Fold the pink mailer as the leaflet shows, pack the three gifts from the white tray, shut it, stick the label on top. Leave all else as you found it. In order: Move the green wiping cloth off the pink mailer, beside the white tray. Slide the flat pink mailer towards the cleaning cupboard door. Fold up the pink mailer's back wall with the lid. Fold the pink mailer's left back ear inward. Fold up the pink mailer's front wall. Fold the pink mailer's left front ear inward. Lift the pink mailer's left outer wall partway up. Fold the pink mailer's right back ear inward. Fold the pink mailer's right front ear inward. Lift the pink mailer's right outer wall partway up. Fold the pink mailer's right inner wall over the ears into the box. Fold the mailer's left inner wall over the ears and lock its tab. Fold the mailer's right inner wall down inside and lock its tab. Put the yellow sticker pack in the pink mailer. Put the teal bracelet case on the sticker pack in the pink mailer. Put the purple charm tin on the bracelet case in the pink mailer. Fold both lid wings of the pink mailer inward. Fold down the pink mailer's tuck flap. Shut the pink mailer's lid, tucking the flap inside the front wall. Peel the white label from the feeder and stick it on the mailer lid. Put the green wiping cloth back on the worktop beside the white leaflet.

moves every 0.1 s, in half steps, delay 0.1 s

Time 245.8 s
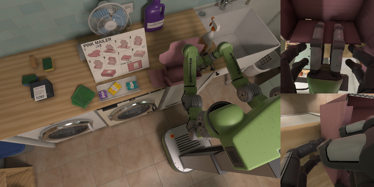C568 R615768412456590494414456474008t518488645i518513646m482513645r482489644e670721344 L618752412557580516473500596084t518550647i518450647m482450647r482550647e584724328

Ri500493497
hold
Li500501500
Rr500503500
Lt501500499
L495510496
Rm500492497 L493514495
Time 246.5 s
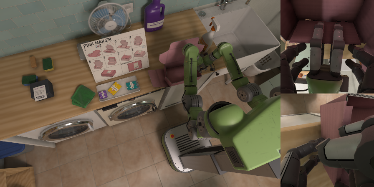C568 R615769412456590494414456474008t518489645i518513646m482513645r482489645e669721344 L618753412555582516473500596084t518550647i518449647m482450647r482550647e585724329

L491516495499500502500t502501500i500502500
Ri500492497 L489522494
L487526493
L486528493
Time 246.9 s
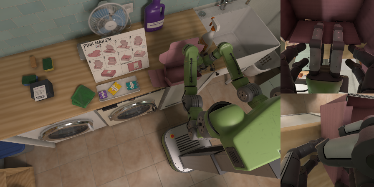C568 R615769412456590494414456474008t518489645i518513646m482513646r482490645e669721344 L618753412556581516473500596085t518550646i518449646m482450647r482550647e584724328

Rt500501499i500491496m500491496 L486530493
Lt502501501i500503501
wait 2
L489524494t503502501
L492516493i500504502
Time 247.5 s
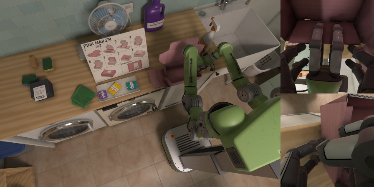C568 R615769412456590494414456474008t518489644i518513646m482514646r482490645e669721344 L618753412556581517472499596085t518549646i518449646m482450647r482550647e584725328

L496510494
L497504497t503502500i500504501
L497500497
L497494497
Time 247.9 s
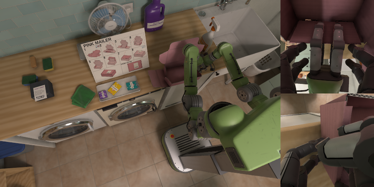C568 R615769412456590494414456474008t518489644i518513646m482513646r482490645e669721344 L618753412555582516473500596084t519550647i518450647m482450647r482550647e585724329

Rr500502499 L495492496
L491494495
L491496495
Rt500501500 Lt500500499i500500499
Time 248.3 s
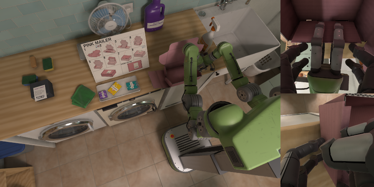C568 R614768412456590494414456474007t518489644i518512646m482513646r482490645e669721344 L617751412555582515473500596083t520551647i518452648m482450647r482550647e584723329

Lt500499499i500499499
Lt499499500
Li500498499
Rr500504499 L501502498t498500501
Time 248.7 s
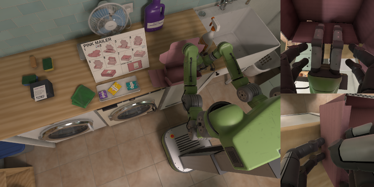C568 R615768412456590494414456474007t518488645i518512646m482512645r482489645e669721344 L617751412555582515473500596082t520550646i518452647m482450647r482550647e584723329

Rm500493497 L503506497t499500500i500498500
L501506496i500498500
L499510496
L499512497t500499500i500497501
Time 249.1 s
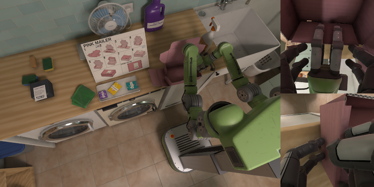C568 R615768412456590494414456474008t518488645i518512646m482512645r482488645e670721344 L617752412555582515473500596083t519551647i518451646m482450647r482550647e584723329

L499514497
hold
hold
L498518495i500497501
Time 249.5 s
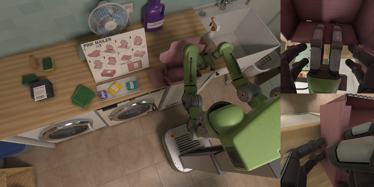C568 R615768412456590494414456474008t518488645i518512646m482512645r482488645e670721344 L617752412555582515472501596083t518550647i518451646m482450647r482550647e584723329

L498524495
L496528492
Rt500501500i500492496 L496532492
L496536492
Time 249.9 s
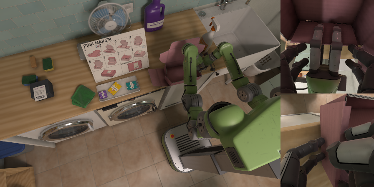C568 R615768412456590494414456474008t518488645i518512646m482512645r482488645e669721344 L617752412556582515472501596083t518550647i518450646m482450647r482550647e584723329

L494538492
L494538492i500497502
hold
hold
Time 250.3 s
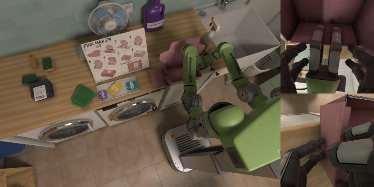C568 R615768412456590494414456474008t518488645i518512646m482512645r482488645e669721344 L616752413556582515471502596084t518550647i518450645m482450647r482550647e584723329

R500500500 L497538490i500497503
R501502498 L497540490t500501500
R501504498 L497542490
R498500499 L498500499500500500500i500498503
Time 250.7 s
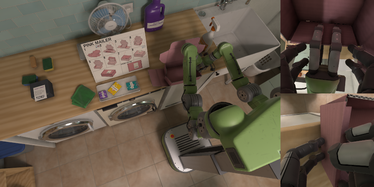C568 R615769412456590495414456474008t518488645i518512646m482512645r482488645e669721344 L616752413556582515471502596084t518549647i518450646m482450647r482550647e584723330

Lt501501500
hold
R499500497500500500500 Li500502499
hold
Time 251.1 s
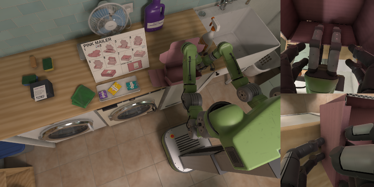C568 R615769412456590494414456474008t518488645i518512645m482512645r482488645e669721344 L616752413556582513471504596087t519550646i518447648m482450647r482550647e584722330

Rt500501500i500495498m500496498r500503499 Li500503499
Rt500501500i500499500m500499500r500501500 Li500503499
Rt500499500i500501500m500501500r500499500 Li500499499
Rt500498500i500501500m500501500r500498500 Lt499496500i500505500m500506500r500494500
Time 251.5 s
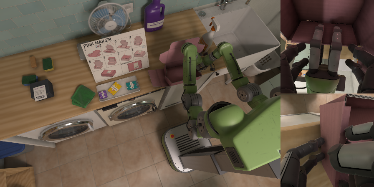C568 R615769412456590494414457474008t518488645i518512646m482512645r482488645e669721344 L616752413556582514471503596086t519550646i518448647m482450647r482550647e584723330

Rt500497500i500502500m500502500r500497500 Lt499491500i500511501m500511500r500488500
R501500498t500497500i500502499m500502499r500497500 Lt500492500r500490500
Rt500495501i500506500m500505500r500494501 Lt500497500i500509500m500503500r500497500
Rt500495501m500505501 Lt500502500i500506500m500497500r500503500
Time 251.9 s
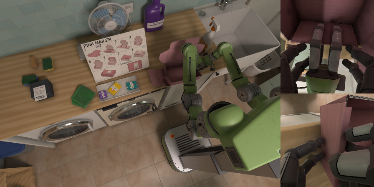C568 R615769412456590494414456474014t518485645i518515646m482514646r482485645e669721344 L616752413556582514471503596077t518543646i518451647m482459647r482541647e584723330

Rm500505501r500496501 Lt500504500i500503500m500495500r500505500
Ri500502501 Li500501500m500495500r500505500
Rt500499500r500498500 Lt500503500m500496500r500504500
Rt500499500i500501500 Li500501500r500503500
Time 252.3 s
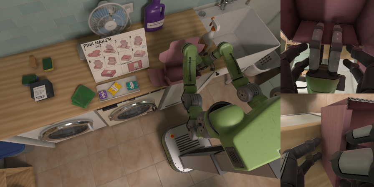C568 R615769412456590494414456474023t518480646i518520646m482520646r482480646e669721344 L616752413556582514471503596078t518546646i518452647m482456647r482544647e584723330

Rr500499500 L501502498t500502500i500501500m500498500
Lm500498500r500502500
Li500500501
hold
Lt500501500
Lt500501500i500499500m500498500r500502500
Lt500501500
Li500499500
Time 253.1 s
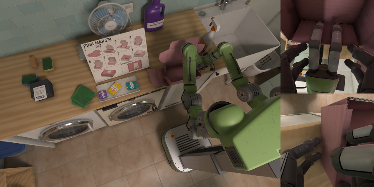C568 R615769412456590494414456474025t518479646i518521646m482520646r482479646e669721344 L616752413556582514471503596082t518549646i518451647m482451647r482549647e584723330

hold
R501498496 Lt500501500i500498500
R502496494
hold
R501498498
hold
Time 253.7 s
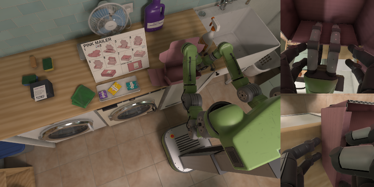C568 R615768412456590494414456474025t518479646i518521646m482520646r482479646e670721344 L616752413556582514471503596083t518550647i518451646m482451647r482549647e584723330

Rt500499500i500501500m500501500r500499500
R501492498499504502500t500497500i500503500m500503500r500498500 Li500497500
R503478499499508504500
R503468499498508506500
R501462496499504510500e504500501 Le500500500
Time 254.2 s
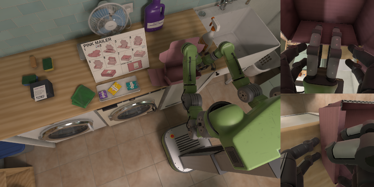C568 R615765412454589495414455477030t518477646i518523646m482523646r482477646e670720343 L616752413556582514471503596083t518550646i518451646m482451647r482549647e584723330

R503460499497500514500e505502504
R504460499496500518500e506498508 Li500497501
R508460501496500518500t500501500i500498500m500499500r500502500e509496505
R510466501494500517500t500508498i500489497m500489497r500511497e508500507
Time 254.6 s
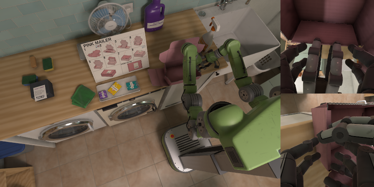C568 R616757412445583494419445480031t518476646i518523646m482523646r482477646e672720343 L616752413556582514471503596083t518550646i518450647m482451647r482549647e584723330

R506470500495500515500t500502500i500498500m500498500r500502500
R500476500498498512500i500499500m500499500r500501500
R492484497499498508500t500507498i500489497m500490497r500511497 Li500497500
R489492496499500504500t500501501i500499501m500499501r500501501
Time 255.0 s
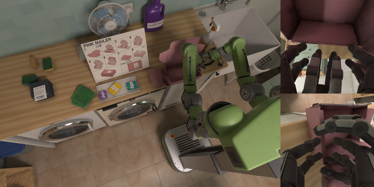C568 R617751412437577491425436481023t518480646i518519646m482519646r482482646e673719344 L616752413556582514471503596084t518550646i518450647m482451647r482549647e584723330

R487498493t500503501i500498501m500498501r500502501
R489502494t500501501i500500502m500500502r500500502
R493504495t500504500i500497501m500497501r500503501
R497506497t500505500i500496500m500496500r500504500
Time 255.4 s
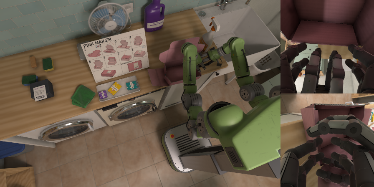C568 R614751412436576491426436481014t518484646i518515646m482515646r482486646e673719344 L616752413556582514471503596084t518550646i518450647m482451647r482549647e584723330

R499506497t500504500i500495500m500495500r500505500
R499504497t500504500i500495500m500495500r500505500
Rt500504500i500495500m500496500r500505500 Li500497499
Rt500504500i500495500m500495500r500505500
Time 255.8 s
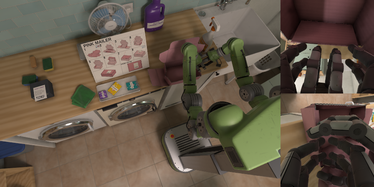C568 R614752412436576491426436481004t518490646i518509647m482510647r482491647e673720344 L616752413556582514471503596084t518550646i518450647m482451647r482549647e584723330

Rt500504500i500495500m500495500 Lt500500501
Rt500504500i500497500
Rt500508496i500488494m500488494r500513494
R498500499496498499500t500511495i500484492m500484492r500517492 Li500498500
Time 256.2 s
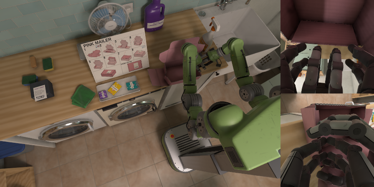C568 R614752412436576491426436481000t518493647i518506647m482507647r482493647e673720344 L616752413556582515471502596084t518550647i518450646m482451647r482549647e584723330

R497504501492494497500t500504498i500493497m500494497r500507497
R497506501492492497500i500494498 Lt500499500
R500506500494494498500t500503499i500495498m500495498 Lt500499499
R501508498
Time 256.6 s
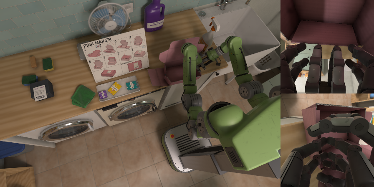C568 R613753412438577485426436481000t518494646i518506647m482507647r482495647e672718347 L616752413556582515471502596085t518550647i518449646m482451647r482549647e584723330

R503510499r500506497 Li500500501
R501508498500500500500t500503498r500505497
Rt500508496i500486493m500486493r500514493
R501504498t500519489i500470481m500471482r500529482
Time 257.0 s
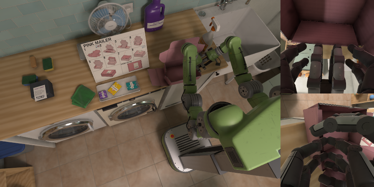C568 R614754412438577484426436481000t518494646i518506647m482507647r482495646e671718348 L616752413556582514471503596083t518549646i518450647m482451647r482549647e584723330

Rt500528481i500459467m500459468r500540468 Lt500501500
Ri500459468
Rm500459469r500539469
Rr500539470
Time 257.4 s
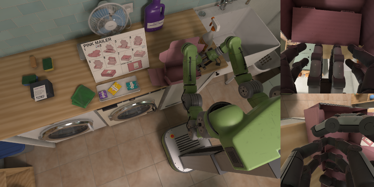C568 R614755412438577484426436481000t518496645i518505646m482506646r482497645e671718348 L616752413556582514471503596084t518549646i518450647m482451647r482549647e584723330

Li500500501
hold
hold
Li500501500
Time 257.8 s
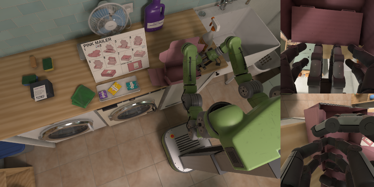C568 R614755412438577484426436481000t518496645i518505646m482506646r482497645e671719348 L616752413556582514471503596084t518549646i518450647m482451647r482549647e584723330

hold
R499504497 L499506497
R499506497 L499510497t500501501
R501510498 L499514497i500501500
R503512499 L499518497i500501500
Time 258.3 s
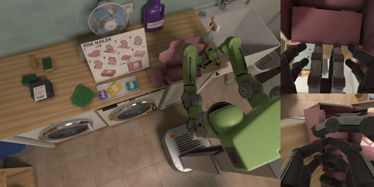C568 R614755412438577484426436481000t518497645i518505646m482506646r482497645e671719348 L616752413556582515471503596084t518549647i518450647m482451647r482549647e584723330

R503516499 L497520497t501501500i500501500
R503518499 L497524497
R504518499 L496524499
hold
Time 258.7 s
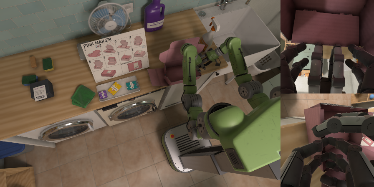C568 R614755412437576484426435481000t518498644i518506646m482507647r482498645e672719349 L616752413556581515470503596084t519550647i518450646m482451647r482549647e583723330

Rt501525484
Li500502501
Lt500501500
R503514499 L499516497i500502502
R501512498t500524484 L501504498i500504502
R501510498 L497490497t500495500i500507501m500505500r500496500
